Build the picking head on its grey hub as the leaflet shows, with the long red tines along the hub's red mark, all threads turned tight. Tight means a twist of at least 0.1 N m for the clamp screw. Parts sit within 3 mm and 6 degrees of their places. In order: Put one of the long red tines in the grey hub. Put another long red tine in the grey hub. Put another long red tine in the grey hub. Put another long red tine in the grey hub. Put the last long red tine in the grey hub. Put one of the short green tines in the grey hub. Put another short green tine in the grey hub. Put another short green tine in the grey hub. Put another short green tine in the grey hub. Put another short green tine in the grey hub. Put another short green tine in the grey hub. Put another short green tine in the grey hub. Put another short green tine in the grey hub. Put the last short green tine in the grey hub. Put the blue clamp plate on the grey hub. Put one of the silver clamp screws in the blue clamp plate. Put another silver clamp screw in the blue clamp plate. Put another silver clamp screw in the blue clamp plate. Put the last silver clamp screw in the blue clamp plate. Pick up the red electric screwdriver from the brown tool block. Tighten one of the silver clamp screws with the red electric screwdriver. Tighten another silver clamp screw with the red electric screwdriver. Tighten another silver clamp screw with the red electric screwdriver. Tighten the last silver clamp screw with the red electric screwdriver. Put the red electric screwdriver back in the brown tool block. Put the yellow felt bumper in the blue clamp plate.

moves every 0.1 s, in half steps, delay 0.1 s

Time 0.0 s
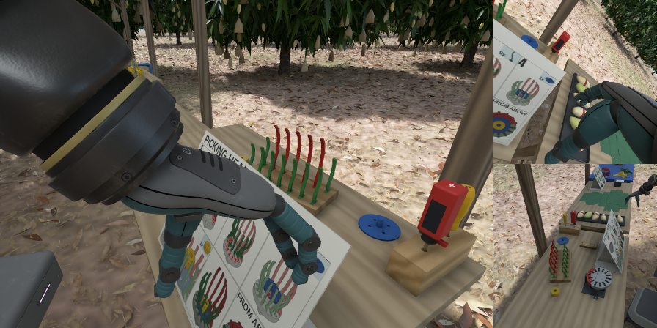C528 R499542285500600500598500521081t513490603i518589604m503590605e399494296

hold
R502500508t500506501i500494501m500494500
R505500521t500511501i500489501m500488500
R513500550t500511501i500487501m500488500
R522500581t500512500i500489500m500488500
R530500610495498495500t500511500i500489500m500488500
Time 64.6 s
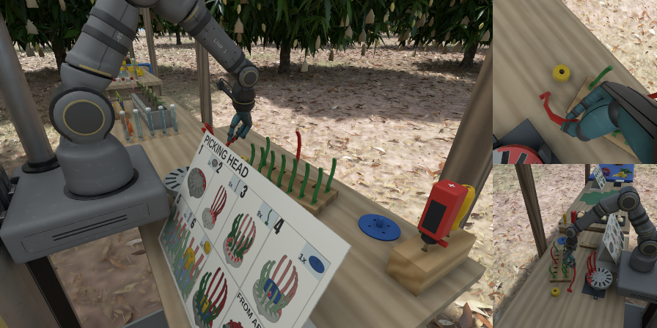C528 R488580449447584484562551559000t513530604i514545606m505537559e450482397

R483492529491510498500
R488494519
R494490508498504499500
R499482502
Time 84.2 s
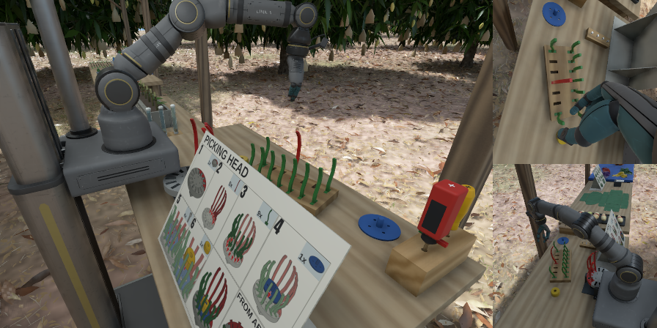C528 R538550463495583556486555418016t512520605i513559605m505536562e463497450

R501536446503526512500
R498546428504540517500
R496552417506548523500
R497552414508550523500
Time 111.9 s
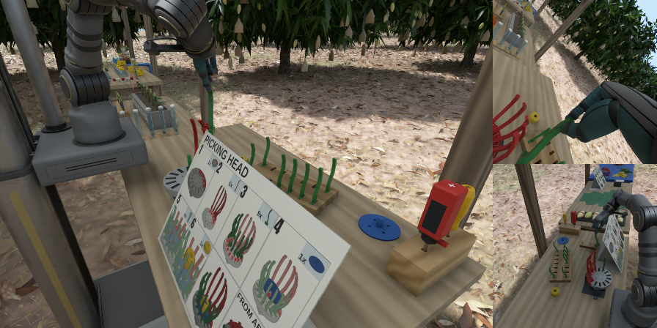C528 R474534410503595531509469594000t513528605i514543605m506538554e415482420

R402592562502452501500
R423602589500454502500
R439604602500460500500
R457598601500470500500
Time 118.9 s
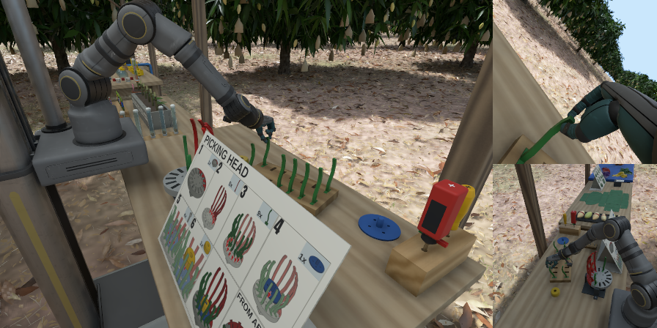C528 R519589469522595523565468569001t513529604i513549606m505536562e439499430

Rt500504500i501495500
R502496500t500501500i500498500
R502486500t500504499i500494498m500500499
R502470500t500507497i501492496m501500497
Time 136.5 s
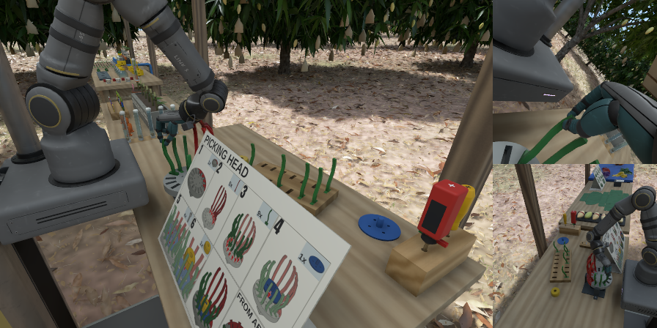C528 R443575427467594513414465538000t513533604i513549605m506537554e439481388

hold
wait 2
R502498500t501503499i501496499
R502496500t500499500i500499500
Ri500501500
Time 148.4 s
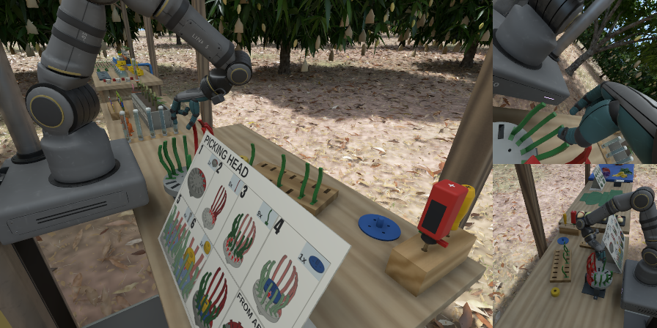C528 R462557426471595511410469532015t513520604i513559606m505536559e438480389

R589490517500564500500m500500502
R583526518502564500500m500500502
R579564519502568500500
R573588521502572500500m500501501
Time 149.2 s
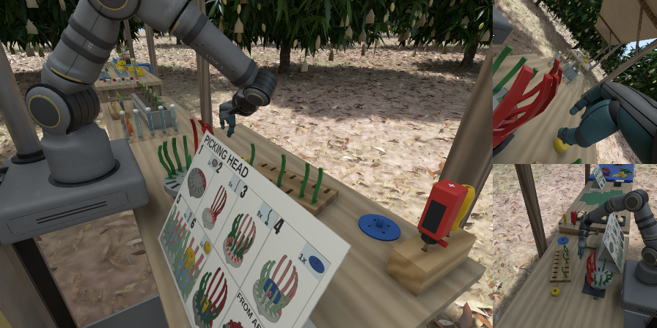C528 R489571433486595528457468585015t513520604i513559606m505537562e450489385

R527524508500506498500
R512510505
hold
hold
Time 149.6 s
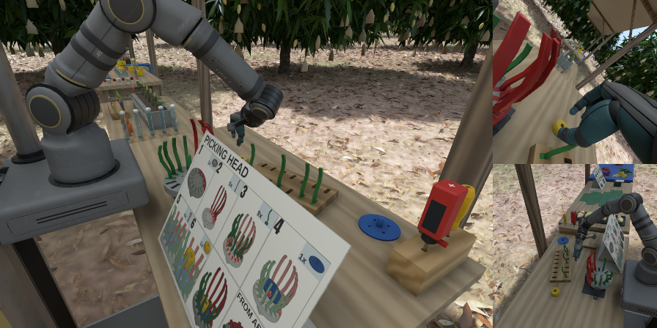C528 R494575435488595529461469587015t513520604i513559606m505537562e452491385

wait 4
R498500500
hold
hold
hold
B500499500
B502491500
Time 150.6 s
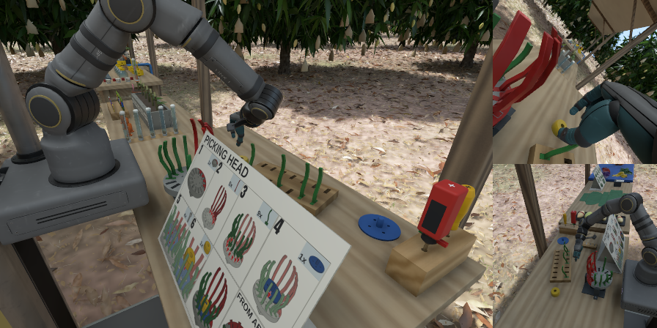C528 R493575435488595529461469587015t513520604i513559606m505537562e452491385

B506477500
B511461500
B513450500
B514447500
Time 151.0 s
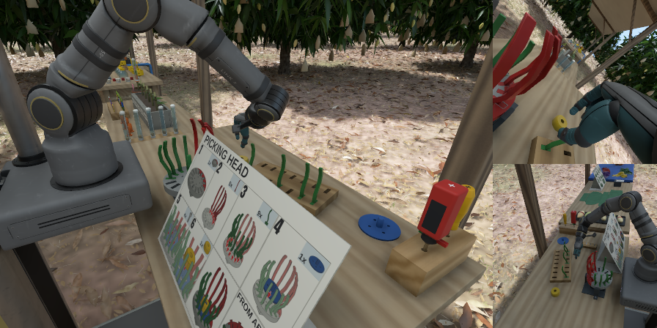C528 R501575427488595529461469587015t513520604i513559606m505537562e462491375

B512452500
B510464500
R499498502 B505480500
hold
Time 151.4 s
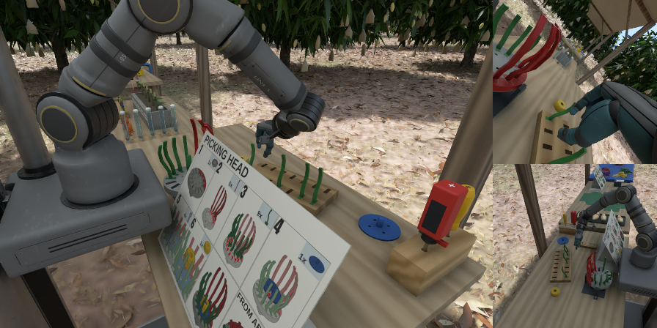C528 R514576414487595529461468586015t513520604i513559606m505537562e473491364

hold
hold
hold
hold
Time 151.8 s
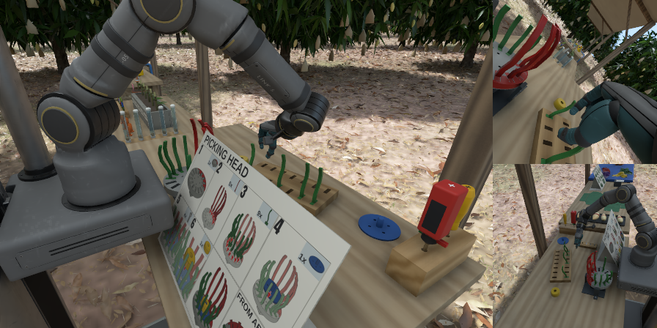C528 R514575414488595529461469587015t513520604i513559606m505537562e473491364

hold
hold
R511500501500502500500
R523502502500508500500
R538502505500522500500
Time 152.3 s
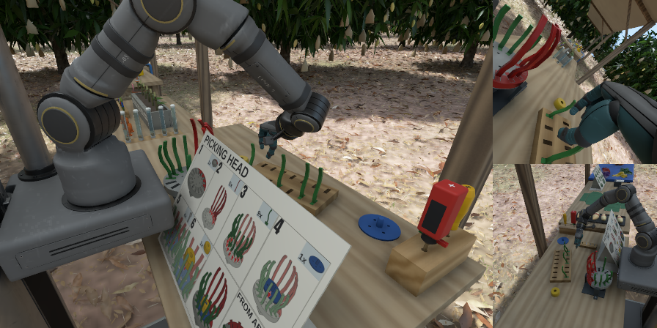C528 R515575414488595529461469587015t513520604i513559606m505537562e473492364

R547498505500538500500
R553492505500554500500
R555488505500566500500
R556486502502572500500
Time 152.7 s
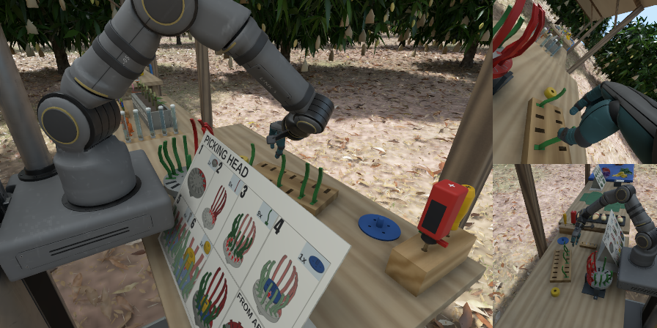C528 R523575415495595531482469593015t513520604i513559606m505537562e472491363

R558484500502576500500
R560488499502576500500
R558494502500576500500
R554508503500574500500
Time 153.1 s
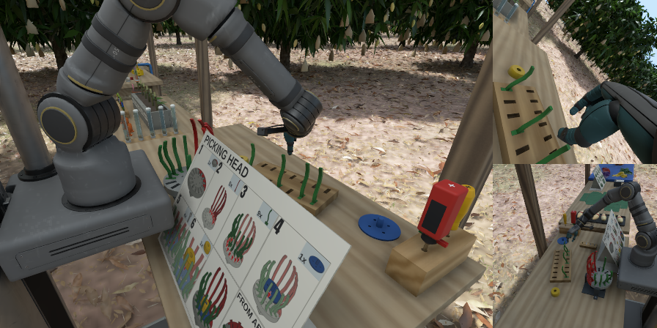C528 R533573415508595531525468591015t513520604i513559606m505537562e467486363

R549520506502572500500
R537538507502560500500
R525550510500544500500
R513550511498524500500
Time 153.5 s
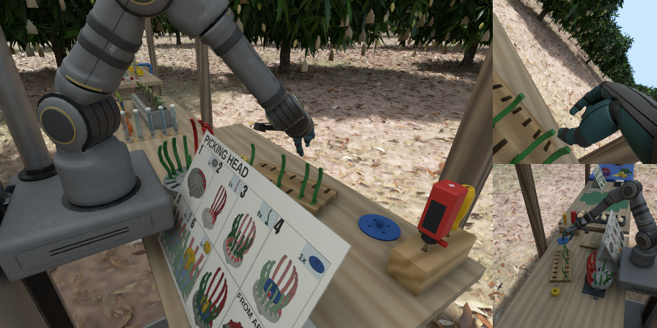C528 R542577416520594526559467574015t513520604i513559606m505537562e468487363

R509542510
R505526505
hold
hold
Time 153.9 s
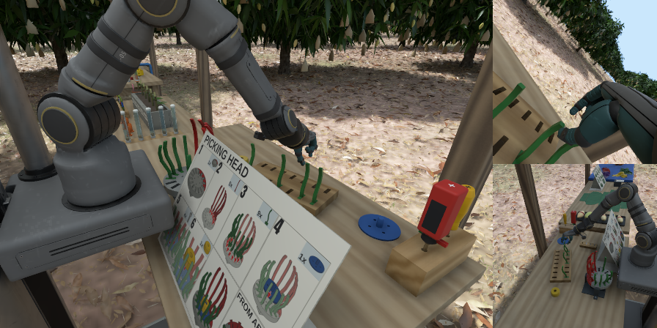C528 R543584417522595524564468570015t513520604i513559606m505537562e471489364

hold
R503506503500502500500t500503500i500496500
R505516505t500505500i500494500
R508524506i500494500
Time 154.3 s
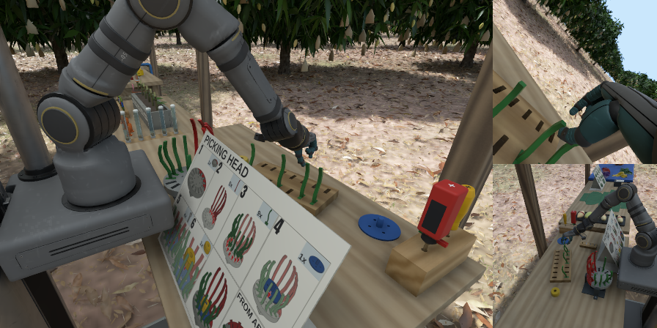C528 R544585418522595524564468569012t513522604i513556606m505537562e472490365

R508526506t500504500i500494500
R505522505t500504500i501494500
R503514503t500504500i501493500
R502508501t500504500i501493500
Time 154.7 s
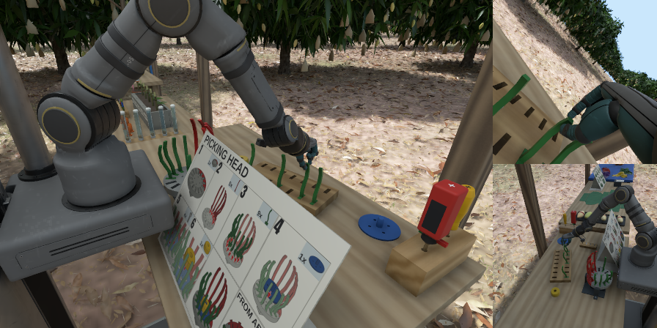C528 R544589419522595524565468569003t513527604i514549606m505537562e474493366

Rt500504500i501493499
Rt500504500i500496499
R500498500t500503499i501494498
R500486500t500507498i501491497m500500498
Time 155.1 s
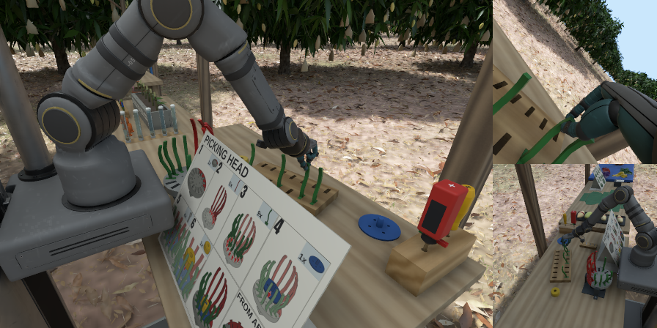C528 R545589419522595524565468569000t513529605i514546606m505537562e475493366

R500470500t501507497m500500497
R499450502t501509497i502491497
R497434505i502491497m500500497
R491410513500494500500
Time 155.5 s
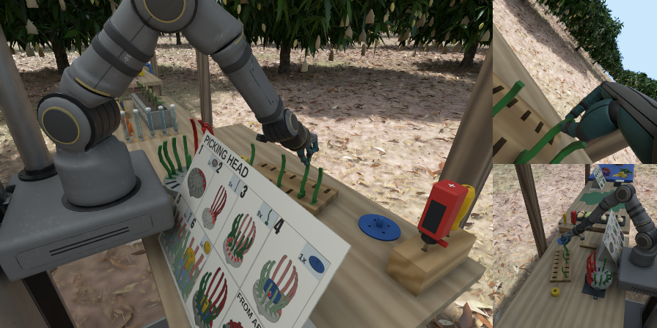C528 R544582419522595524565468569000t513529604i515545606m505537559e471489366

R486388520502486500500t501508498m500500497
R478368528501474498500
R473360532502462500500
R465358534500446500500m500500498
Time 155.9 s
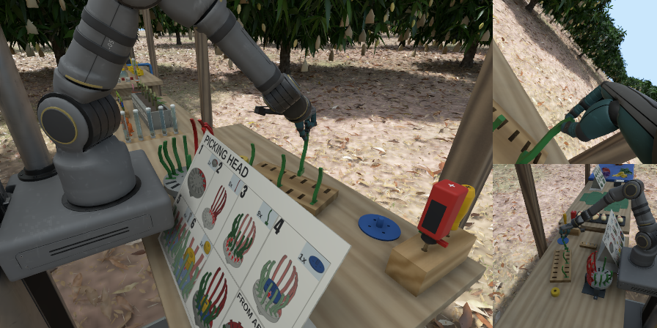C528 R541561424520594527555466576000t513529605i515545606m505537556e460481366

R459362533499434502500
R453366533499424502500
R444368533499420502500m500501498
R434372531500418502500
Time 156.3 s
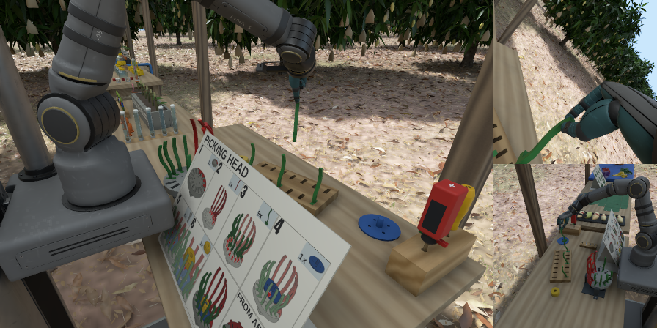C528 R533537430507594532519467592000t513529605i515545606m505537554e456479368

R423378532500416502500
R409390531500416502500
R396404530500414502500
R381424526500416502500
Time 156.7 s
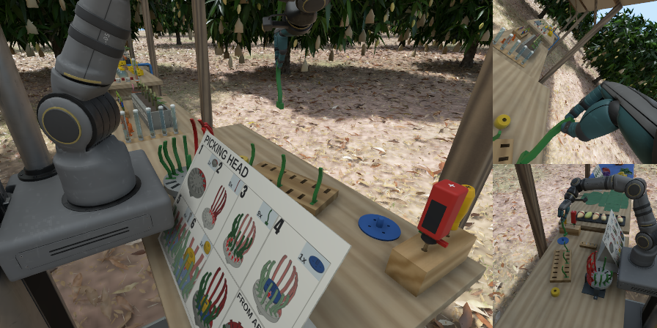C528 R518518435491595531474468591000t513529605i515545606m505538553e459480370

R369444521502414501500
R361470512502416501500
R357492505502414501500
R357516497500416502500
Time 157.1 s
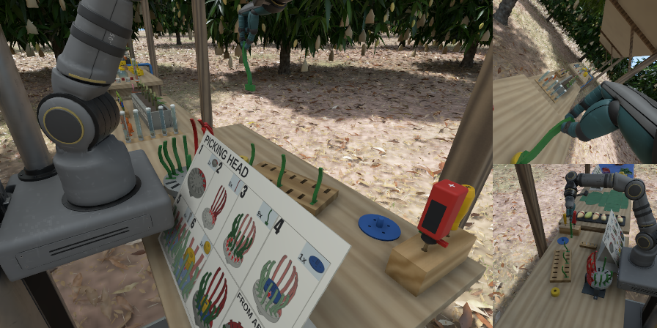C528 R494511437478595523434468568000t513529605i515545606m505538553e456479372

R359536488500414502500t502508497i500492497
R367558478500416502500
R375576470501414504500
R389590462501416504500
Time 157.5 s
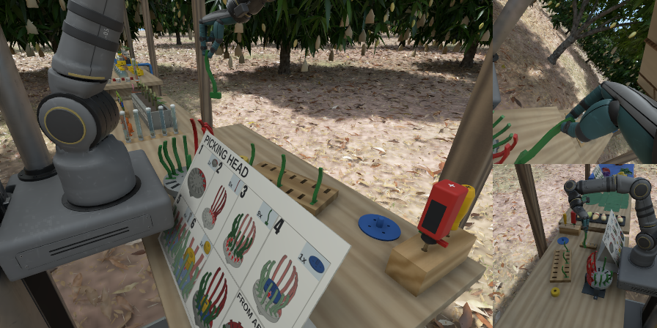C528 R471519434470595509409469529000t513529604i514545606m505538553e451477374

R402600456501416504500
R415610449500420502500
R424616445500424502500
R434620442500434500500
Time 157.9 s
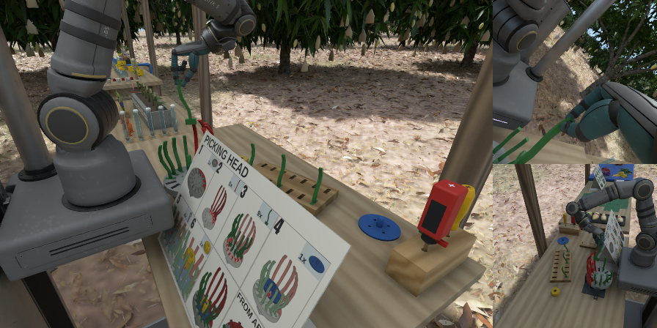C528 R455538425468595494407467483000t513529604i514544606m505538553e449476376

R442620442500446500500
R453612446502462500500
R464600453502476500500
R476582463
